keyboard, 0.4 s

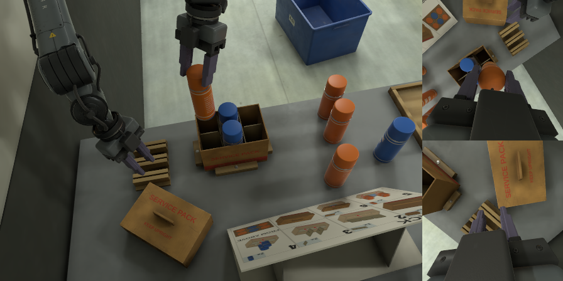R -237 674 370, 30 94 -17, -50 0 -86, 30. L -86 517 502, -22 93 -30, -80 0 60, 51. Base. Camera 819, -9 84 53, 99 10 0

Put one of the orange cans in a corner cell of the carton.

L> a1 f29 x10
